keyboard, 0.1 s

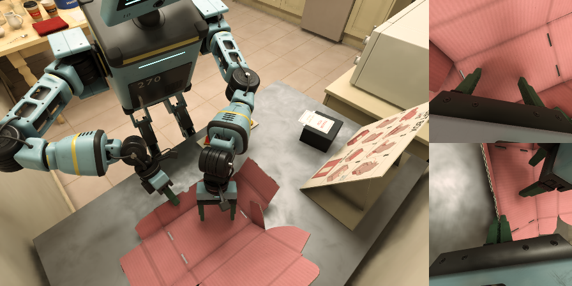R -146 705 351, 45 83 -33, 51 -55 -66, 3. L -13 717 305, 0 96 -29, -100 -1 -2, 80. Base. Camera 1555, -2 77 64, 100 3 0

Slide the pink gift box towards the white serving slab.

R> r1 x3
